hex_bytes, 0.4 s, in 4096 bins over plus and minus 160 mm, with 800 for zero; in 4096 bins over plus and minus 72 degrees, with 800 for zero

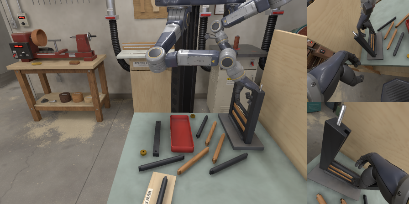R 410 409 751, 0 100 0, 100 0 -7, 37, tips 15 21 125, 24 72 125, 6 72 126, -10 40 66, -21 40 59. L 401 330 1012, 0 100 0, -49 -1 87, 33, tips 15 -23 124, 23 -71 125, 6 -70 125, -10 -41 66, -22 -39 59. Base. Camera 578, -1 47 88, 100 3 0

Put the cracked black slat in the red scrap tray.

7FE7FD86F800800800B167FF84E8008007BF8008007B2800800800800800800800800800800800800800A67800800800800800800800800800800800800800800800800800800
